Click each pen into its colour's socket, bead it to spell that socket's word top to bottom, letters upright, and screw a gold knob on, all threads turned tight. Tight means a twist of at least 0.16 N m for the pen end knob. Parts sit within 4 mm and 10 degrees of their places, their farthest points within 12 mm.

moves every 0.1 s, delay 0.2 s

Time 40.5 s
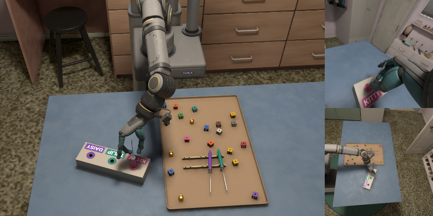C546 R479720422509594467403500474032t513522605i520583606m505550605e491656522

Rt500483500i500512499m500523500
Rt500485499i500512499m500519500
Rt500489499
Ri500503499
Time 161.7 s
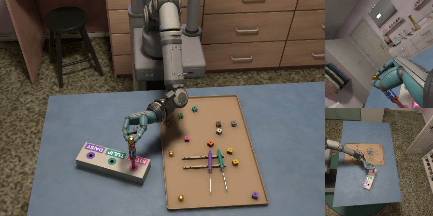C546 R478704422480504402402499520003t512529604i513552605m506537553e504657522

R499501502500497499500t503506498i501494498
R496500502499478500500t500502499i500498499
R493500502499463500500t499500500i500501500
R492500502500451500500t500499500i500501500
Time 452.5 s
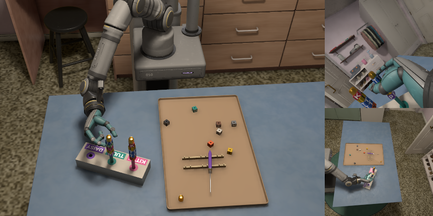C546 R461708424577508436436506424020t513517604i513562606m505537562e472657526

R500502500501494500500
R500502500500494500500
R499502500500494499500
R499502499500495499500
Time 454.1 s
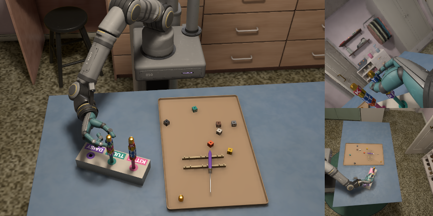C546 R461709424586508449448507415013t513521604i513557606m505537562e469662524

Rt500504500i501493500
Rt500504500i501493500
Rt500504499i501495498
Rt501508497i502491496m500500498
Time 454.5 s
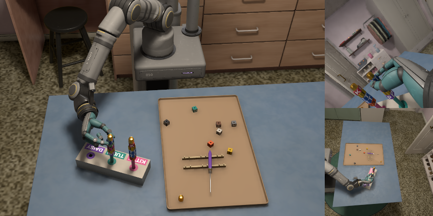C546 R461709424586508449448507415006t513525605i513551606m505537562e469662524

Rt501513495i502488494m500500497
Rt501513496
Rm500500497
Ri502488496
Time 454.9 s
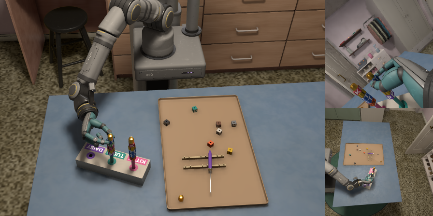C546 R461709424586508449448507415005t513526604i514549605m505537560e469662524

Rm500500497
hold
hold
R500501501499500500500m500500498
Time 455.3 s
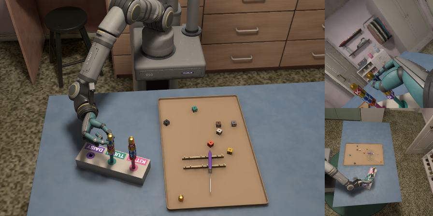C546 R461709424586508449448507415005t513526604i513549605m505537557e469662524

R499500502498500499500
R499500504497500499500
R499500504496500499500m500500498
R500501503496500499500
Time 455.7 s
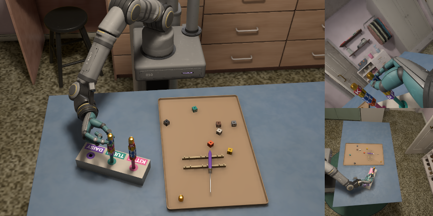C546 R460708425586507449448506415005t513525604i513548605m506537555e469662524

R499501504496500499500
R499500504496500498500
R499500505496500498500t503514496i502489496m500501499
R499499505
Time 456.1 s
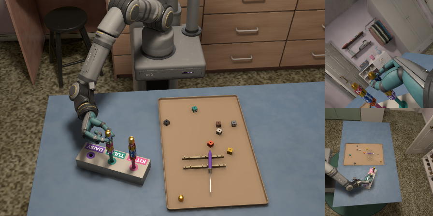C546 R460708426586504449448503414005t512525604i513548605m506537554e468662524

R498498505497500499500
R498499504
R498501503
hold
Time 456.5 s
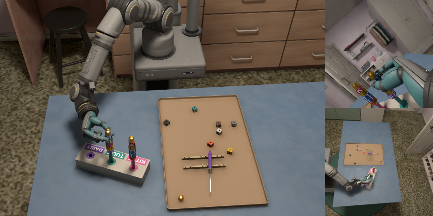C546 R460708427586501448448501414005t512527604i514550606m506538553e467663524

hold
Rt503511497i502487495
hold
hold
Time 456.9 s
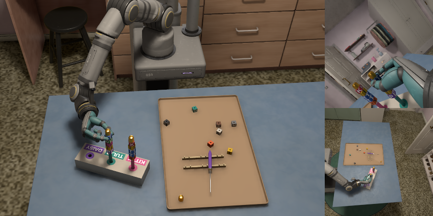C546 R460708427586500448448500414005t513527604i514550606m506538553e467663524

hold
hold
hold
hold
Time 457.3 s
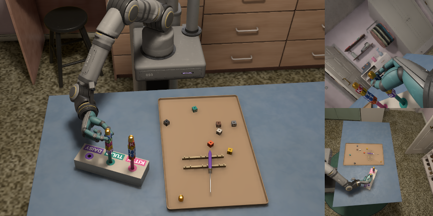C546 R460708427586500448448500414005t513527604i514550606m506538553e467663524

hold
Rt503521492i503476489m500499501
Rt505533482i507465478
Rt506537477i508461472
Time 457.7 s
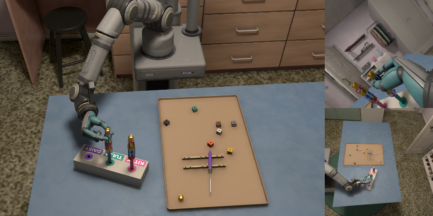C546 R460708427586500448448500414005t513527604i514550606m506538553e467663524

Rt506537477i508460472
R500502501m500501499
Rt507535478i509460472
Rt507534479i510459471
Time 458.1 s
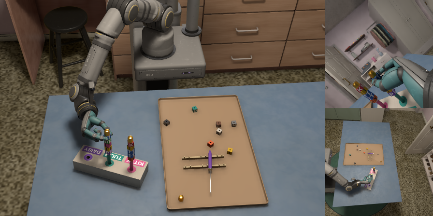C546 R460708427586500448448500414002t513530603i513551606m506537554e467663524

hold
Rt506529485i508463478
Rt505523490i506469484m500500499
Rt503512496i503483494
Rt500501500i499500500m500500501
Rt500500499i500501500m500500501
Rt500499499i500501499
Rt500497500i500499499
Rt500497500i500498499
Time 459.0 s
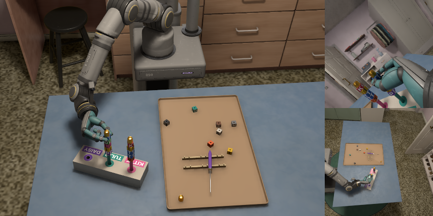C546 R460708427586500448448500414005t513530603i513555607m506538553e467663524

Rt500492501i500502499m500499503
Rt500490501i500504498m500500505
Rm500500505
Ri501498498m500500505
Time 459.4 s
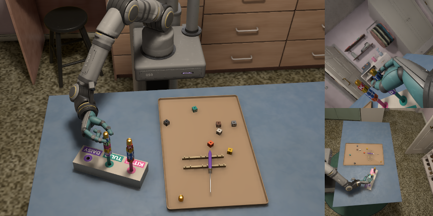C546 R460708427586500448448500414011t513526603i512561607m506538554e467663524

Rm500499504
Ri501494499m500499503
Ri500493499
Ri500492499
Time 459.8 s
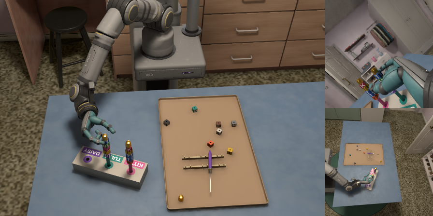C546 R460708427586500448448500414022t513518604i513567605m506537560e467663524

Ri500491499
Ri501491500m500500501
Ri501491500
hold
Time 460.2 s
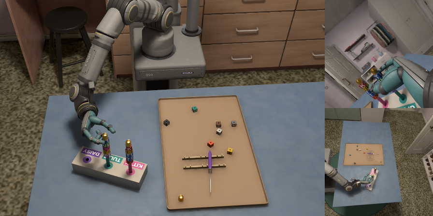C546 R460708427586500448448500414021t513517604i513565604m506537562e467663524

Ri500492499
R501501501
R501499501501500501500
R501496500502500503500
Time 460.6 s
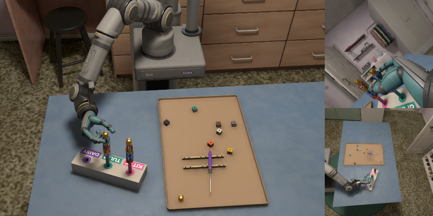C546 R460708427586500448448500414019t513517604i513562605m506537562e467663524

R501494500502500504500
R501493500502500504500
Ri500495500
hold
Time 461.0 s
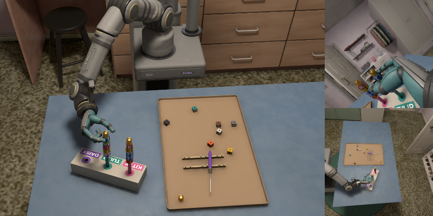C546 R460707427585502448448500414019t513517604i513560605m506537562e467662525

hold
Ri501495499
Ri501496499
hold
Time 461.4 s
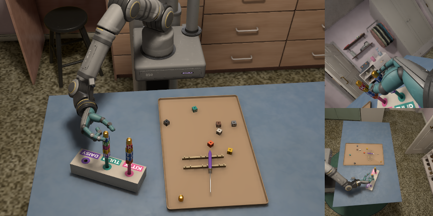C546 R460705427585505448448500414019t513518604i512561606m506537562e468660526

R500500500500498500500t500502500
R500500499500493500500t500504500i500499500
R499501499500487499500
R499501498500482499500t500501500
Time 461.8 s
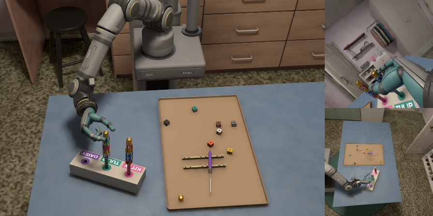C546 R460705427586505448448500414018t513518604i512561605m506537563e468660526

R500502498500480499500i501495499m500500499
R500502498500479499500i501494499m500500498
R500502498500479499500m500500497
hold
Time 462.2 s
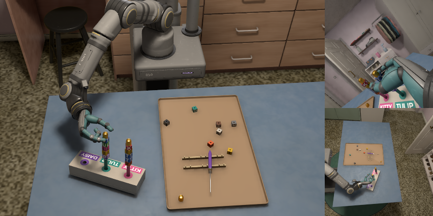C546 R459705427593504463463500407017t513521604i512563606m506537562e465667523

R501502500501491500500
hold
hold
hold
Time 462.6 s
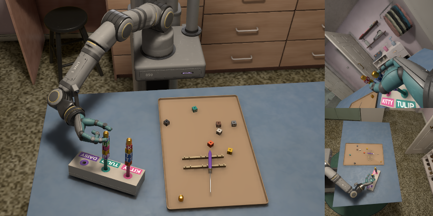C546 R459705427598503479479500402016t513520604i513561605m506537560e461676520

hold
hold
hold
hold
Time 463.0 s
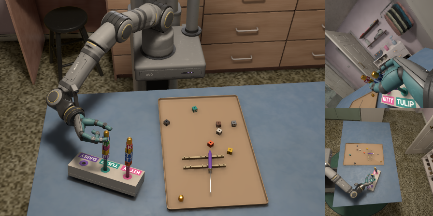C546 R459705427598503481481500402016t513520604i513561605m506537559e461677520

hold
hold
hold
hold
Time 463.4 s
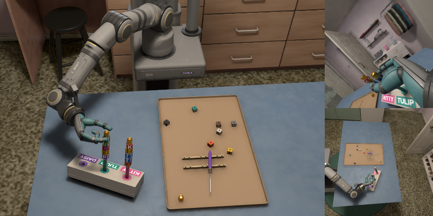C546 R459705427598503481481500402016t513520604i513561605m506537559e461677520

hold
hold
R501502500
hold
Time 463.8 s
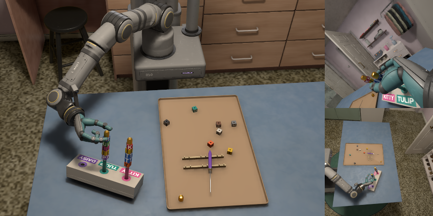C546 R460705427598503481481500402016t513520604i513561605m506537559e461677520

hold
hold
hold
hold
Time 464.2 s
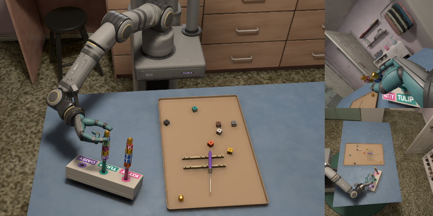C546 R460705427598503481481500402016t513520604i513560605m506537559e461677519

hold
hold
hold
hold
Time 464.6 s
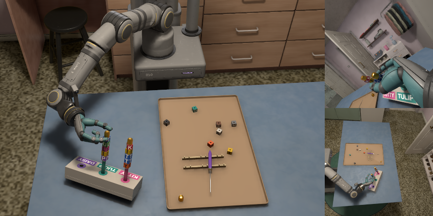C546 R460705427598503481481500402016t513520604i513560605m506537559e461677519

hold
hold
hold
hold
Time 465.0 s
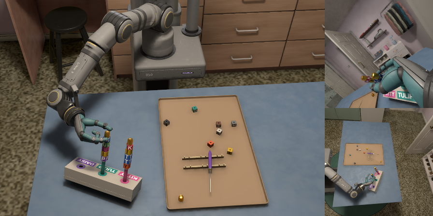C546 R460705427598503481481500402016t513520604i513560605m506537559e461677519

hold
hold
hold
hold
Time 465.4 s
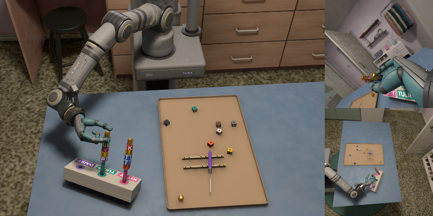C546 R460705427598503481481500402016t513520604i513560605m506537559e461677519

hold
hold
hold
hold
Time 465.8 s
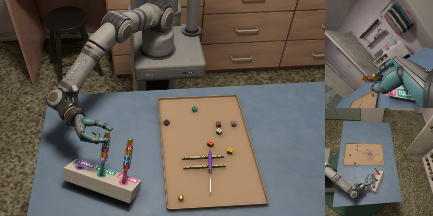C546 R460705427598503481481500402016t513520604i513560605m506537559e461677519

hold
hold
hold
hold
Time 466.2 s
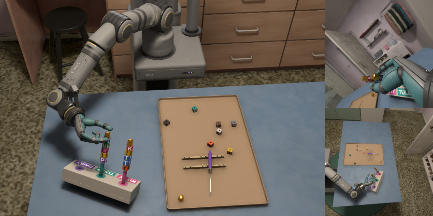C546 R460705427598503481481500402016t513520604i513560605m506537559e461677519

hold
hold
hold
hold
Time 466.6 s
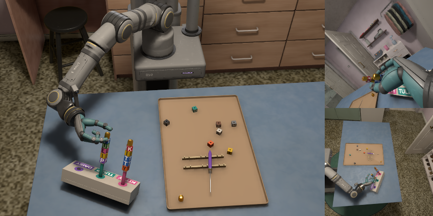C546 R460705427598503481481500402016t513520604i513560605m506537559e461677519

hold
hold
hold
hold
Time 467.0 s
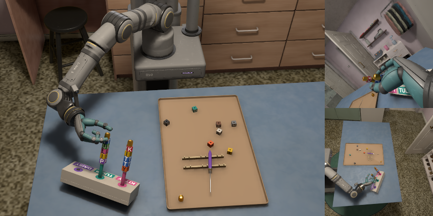C546 R460705427598503481481500402016t513520604i513560605m506537559e461677519

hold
Rt500501500
hold
hold
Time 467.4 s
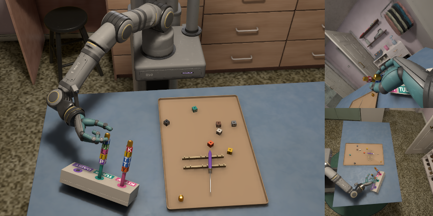C546 R460705427598503481481500402016t513520604i513560605m506537559e461677519

Ri500497500
hold
hold
Rt500501500i500497500
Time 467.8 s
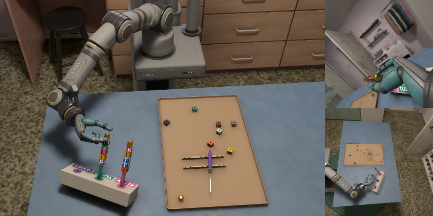C546 R460705427598504481481500402015t513521604i513560605m506537559e461677519

hold
Rt500501500i500496499
Rt500502500
R500501499
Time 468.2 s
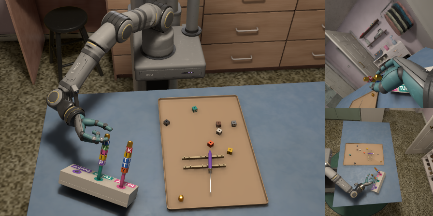C546 R460705427598503481481500402014t513521604i513559606m506537559e461677519

R500500497500501500500
R499500496500502500500
R499500495500503500500
R499499494500504500500
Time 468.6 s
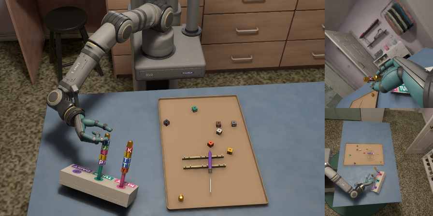C546 R460705426598504481481500402011t513523604i513558605m506537559e461677519

R499498492500505500500
R498498490500506500500
R498498488499506500500
R498499488500506500500
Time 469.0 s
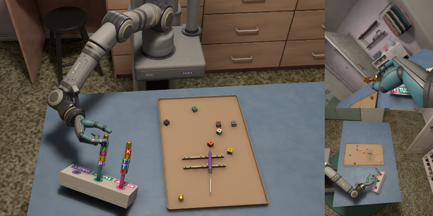C546 R459704424597504477477500403011t513523604i513557605m506537559e462677519

R498499488500506500500
R497500489500507500500
R497500489500507500500
R497500489500507500500
